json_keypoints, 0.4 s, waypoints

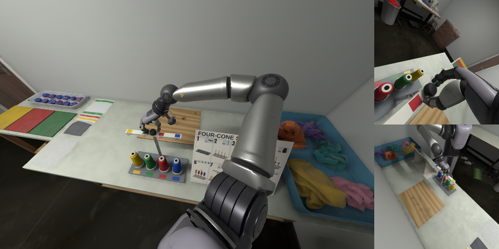R 461 -197 275, 0 1 -100, 62 78 0, 34, tips 13 16 105, 20 62 105, 6 62 105, -9 36 48. Base. Head -45 49. Camera 106 -58 714, 46 -47 -75, -71 -70 0
{"arm": {"points": [461.0, -198.0, 395.2, 444.2, -218.3, 275.1, 477.6, -176.4, 275.3], "thumb": [12.9, 15.7, 104.5], "index": [20.2, 62.0, 105.1], "middle": [5.6, 61.9, 104.7], "ring": [-8.6, 35.9, 48.4]}, "base": [0.0, 0.0, 0.000], "head": [-0.791, 0.849]}

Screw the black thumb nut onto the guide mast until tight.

{"arm": {"points": [460.4, -198.0, 394.5, 447.6, -223.4, 274.4, 472.5, -171.3, 274.6], "thumb": [12.9, 13.5, 104.6], "index": [20.2, 63.4, 105.1], "middle": [5.6, 63.4, 104.7], "ring": [-8.6, 33.9, 54.5]}, "base": [-0.1, 0.2, 0.000]}
